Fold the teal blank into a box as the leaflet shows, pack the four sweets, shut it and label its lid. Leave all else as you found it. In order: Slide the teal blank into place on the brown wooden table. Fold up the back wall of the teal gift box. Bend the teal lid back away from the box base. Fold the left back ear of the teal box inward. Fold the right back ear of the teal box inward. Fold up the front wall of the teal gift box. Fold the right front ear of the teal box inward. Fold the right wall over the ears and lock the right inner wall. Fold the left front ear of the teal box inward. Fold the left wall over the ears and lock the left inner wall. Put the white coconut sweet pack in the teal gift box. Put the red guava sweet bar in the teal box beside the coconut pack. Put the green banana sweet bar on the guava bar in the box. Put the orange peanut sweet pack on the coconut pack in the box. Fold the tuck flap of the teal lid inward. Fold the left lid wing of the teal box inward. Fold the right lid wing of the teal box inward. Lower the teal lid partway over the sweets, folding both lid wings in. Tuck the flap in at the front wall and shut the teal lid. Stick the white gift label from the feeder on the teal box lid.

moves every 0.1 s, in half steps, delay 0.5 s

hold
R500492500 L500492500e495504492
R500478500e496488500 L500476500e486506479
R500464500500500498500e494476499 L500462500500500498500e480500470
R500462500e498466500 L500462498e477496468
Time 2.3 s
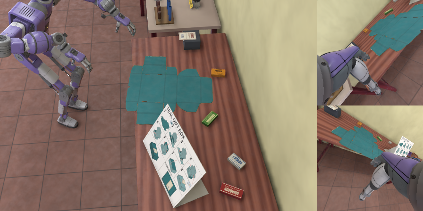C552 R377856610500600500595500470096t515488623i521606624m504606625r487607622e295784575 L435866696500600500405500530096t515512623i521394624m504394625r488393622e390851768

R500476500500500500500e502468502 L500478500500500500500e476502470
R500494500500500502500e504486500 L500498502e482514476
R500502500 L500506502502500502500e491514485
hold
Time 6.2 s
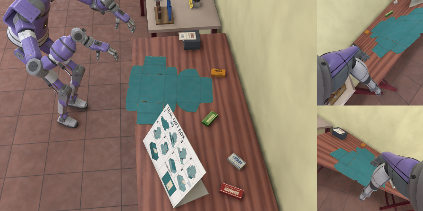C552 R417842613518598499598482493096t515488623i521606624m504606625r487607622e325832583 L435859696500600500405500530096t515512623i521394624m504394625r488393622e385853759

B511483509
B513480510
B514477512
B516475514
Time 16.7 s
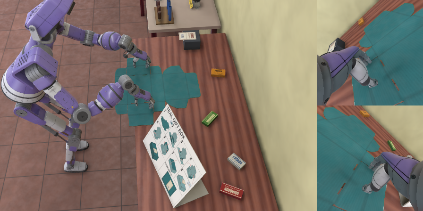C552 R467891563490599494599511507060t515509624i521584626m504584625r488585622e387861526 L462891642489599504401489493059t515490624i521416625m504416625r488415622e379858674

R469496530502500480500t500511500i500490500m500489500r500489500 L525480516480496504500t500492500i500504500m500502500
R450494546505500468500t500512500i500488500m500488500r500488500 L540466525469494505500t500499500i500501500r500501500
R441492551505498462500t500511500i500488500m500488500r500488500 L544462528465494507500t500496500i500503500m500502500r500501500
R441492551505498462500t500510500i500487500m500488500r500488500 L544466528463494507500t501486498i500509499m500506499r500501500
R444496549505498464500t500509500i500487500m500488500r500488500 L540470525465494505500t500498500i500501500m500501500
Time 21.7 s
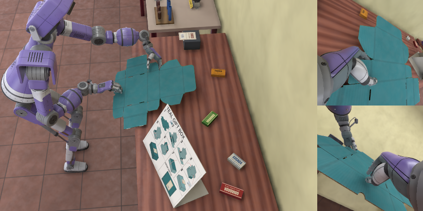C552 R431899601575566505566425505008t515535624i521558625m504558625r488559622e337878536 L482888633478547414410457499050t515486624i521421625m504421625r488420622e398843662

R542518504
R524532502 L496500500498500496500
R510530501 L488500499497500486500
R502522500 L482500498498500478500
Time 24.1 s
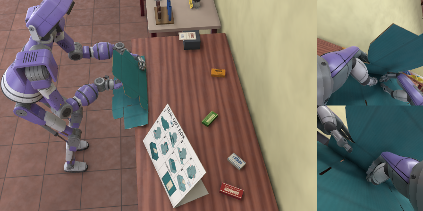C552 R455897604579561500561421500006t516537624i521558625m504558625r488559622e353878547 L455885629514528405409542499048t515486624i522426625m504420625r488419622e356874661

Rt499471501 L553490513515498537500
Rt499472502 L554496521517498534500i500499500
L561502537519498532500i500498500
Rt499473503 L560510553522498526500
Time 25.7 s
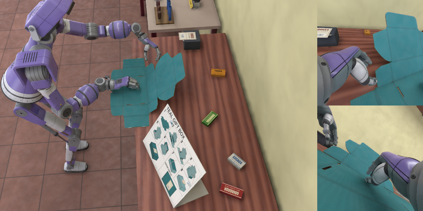C552 R456897604579561500561421500008t515535624i521558625m504558625r488559622e354878547 L479889657495580441400494499050t515486624i521421625m504421625r488420622e383849681

L497508492516500497500
hold
hold
Rt498477502
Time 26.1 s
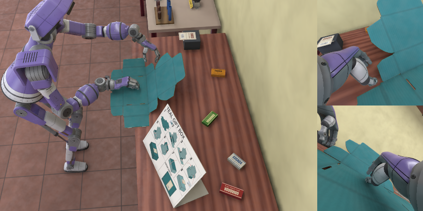C552 R456897604579561500561421500008t516535624i521558625m504558625r488559622e354878547 L477893656499594466400499499050t515486624i521421625m504421625r488420622e380851682

hold
L504504500
Rt497477503 L504506500
L504504500
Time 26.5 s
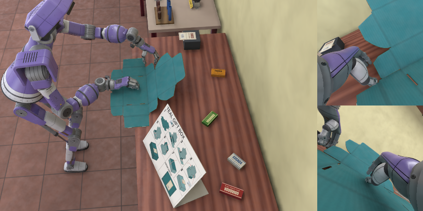C552 R456897604579561500561421500008t515535624i521558625m504558625r488559622e354878547 L476895655500597476400500499050t515486624i521421625m504421625r488420622e379852682

hold
hold
hold
R514516497 L512502501
R526512498 L522502502
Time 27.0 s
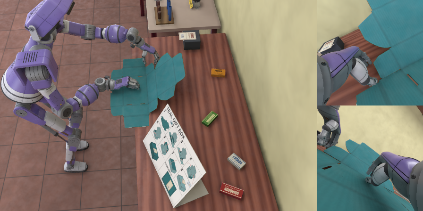C552 R456897604579561500561421500007t515536624i521558625m504558625r488559622e354878547 L477895655500597476400500499050t515486624i521421625m504421625r488420622e379852681

R536512499e532494505 L530502501
R534514499t497479502 L528502500
R522518498t497480502 L516500501
R508520497 L506500501
R502520496t498481502
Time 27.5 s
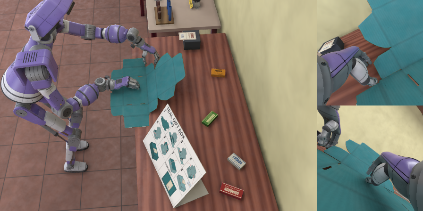C552 R456897604579561500561421500008t515535624i521558625m504558625r488559622e354878547 L477895655500597476400500499050t515486624i521421625m504421625r488420622e380852681

hold
Rt499481503
Rt499481503
L502502498500500502500
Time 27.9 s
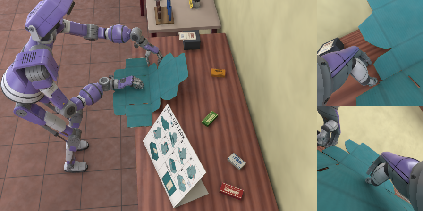C552 R462896605579561500561421500009t514534624i521558625m504558625r488559622e359877549 L482895655500597476400500500050t515486624i521421625m504421625r488420622e384850678

L499500492501498516500
L495496486501496530500
L494494481501494534500
Rt500481503 L494496479501494536500
L497500484503496536500
L503502488503496534500
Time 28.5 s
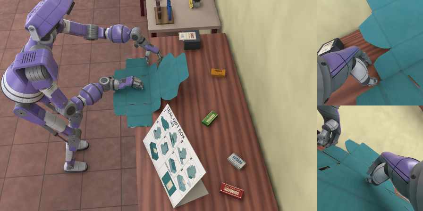C552 R462897605579561500561421500007t514536624i521558625m504558625r488559622e359877548 L482895655499597476400498499050t515486624i521421625m504421625r488420622e386849677

L506508497506498523500
L506510503507500509500
Rt499480502 L486500497506502499500
L465484487505502492500
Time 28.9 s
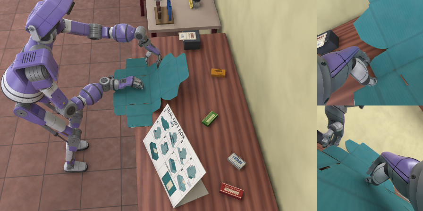C552 R462897605579561500561421500007t515536624i521558625m504558625r488559622e359877548 L479894651475594476404473495050t515486624i521421625m504421625r488420622e396841670

L450476480505502488500e445546558
L446470473505502488500
L449470466505506488500
Rt500480503 L455470458505510486500
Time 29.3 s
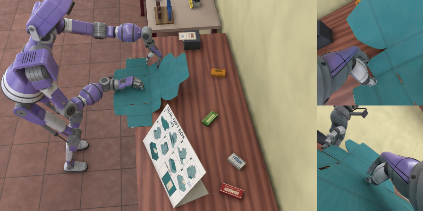C552 R462897605579561500561421500007t515536624i521558625m504558625r488559622e359877548 L479895650463591479408461493050t515486624i521421625m504421625r488420622e400838666

L472474449507516487500i501501500
L489482443507522485500
L505494442507526485500
L519506445505530484500
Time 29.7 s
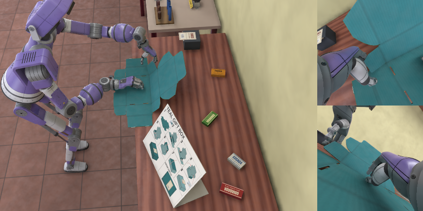C552 R462897605579561500561421500007t515536624i521558625m504558625r488559622e360877548 L469889646471594484405469493050t515486624i521420625m504421625r488420622e388846677

L529518448508530483500
L532530453510526481500
L525526468507516485500
L511514487503508492500
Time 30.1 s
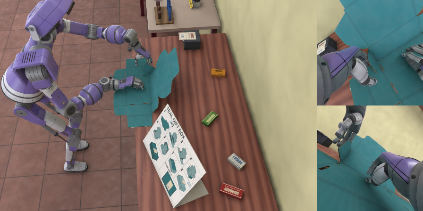C552 R462897605579561500561421500007t515536624i521558625m504558625r488559622e360877548 L464885636480598492402480504050t515486624i521421625m504421625r488420622e386849677

Li500499500
Rt500481503 Li500498500
L502500500t500501500i500497500m500499500r500499500
L484480499500510502500t500507500i500491500m500493500r500493500
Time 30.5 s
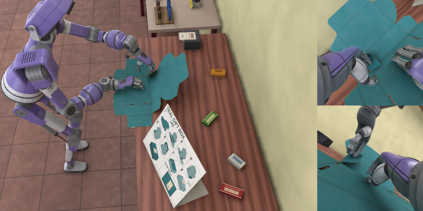C552 R462897605579561500561421500007t515536624i521558625m504558625r488559622e360877548 L470889625492600501403492522049t515486624i521422625m504421625r488420622e389850671

L460452497500526504500t500512500i500484500m500488500r500488500
L456444500502536504500t500516500i500480499m500484500r500484500
L465454505503540506500t500516500i500475496m500483500r500484500
L479470510503540506500t500515499i500485498m500485500r500487500
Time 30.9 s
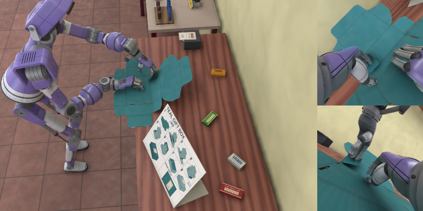C552 R462897605579561500561421500007t515536624i521558625m504558625r488559622e360877548 L471890625494600502403494524050t515486624i521421625m504421625r488420622e388850671

L489476513501540506500i500496500m500490500r500492500
L495482516501540506500r500494499
L497482516503538506500
L499484516503538506500t500501500
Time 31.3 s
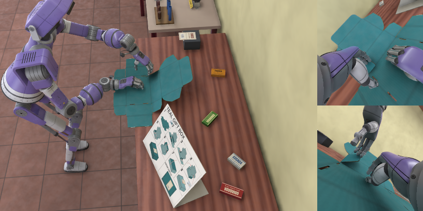C552 R462897605579561500561421500007t515536624i521558625m504558625r488559622e360877548 L464882624493600503408492539074t515497624i521406625m504409625r487409622e387848676

L501484516503538506500
L503486516503538506500
L505486514503538506500
L505486512503538506500
